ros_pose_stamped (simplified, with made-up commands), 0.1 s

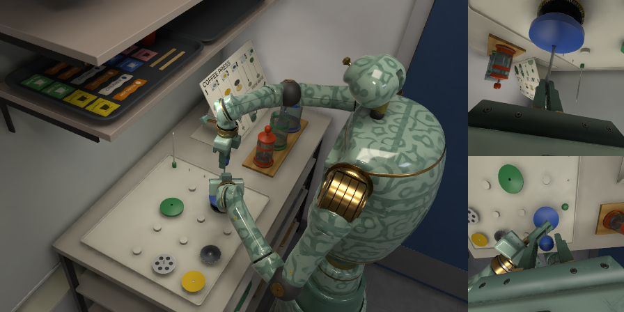R 452 78 225, 0 0 -100, 14 -99 0, 35. L 453 75 139, 48 -74 -47, 84 54 0, 5. Base. Camera 5 1010 1165, 30 -68 -66, -89 -46 6
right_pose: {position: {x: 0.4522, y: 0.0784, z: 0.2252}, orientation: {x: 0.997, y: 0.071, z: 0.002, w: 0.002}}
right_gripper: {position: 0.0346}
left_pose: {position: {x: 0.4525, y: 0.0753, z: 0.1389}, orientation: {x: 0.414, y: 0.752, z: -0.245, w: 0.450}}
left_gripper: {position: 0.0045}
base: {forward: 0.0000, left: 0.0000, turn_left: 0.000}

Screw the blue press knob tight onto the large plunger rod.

right_pose: {position: {x: 0.4525, y: 0.0788, z: 0.2246}, orientation: {x: 0.949, y: 0.315, z: 0.002, w: 0.001}}
left_pose: {position: {x: 0.4526, y: 0.0751, z: 0.1389}, orientation: {x: 0.414, y: 0.752, z: -0.244, w: 0.451}}
left_gripper: {position: 0.0015}
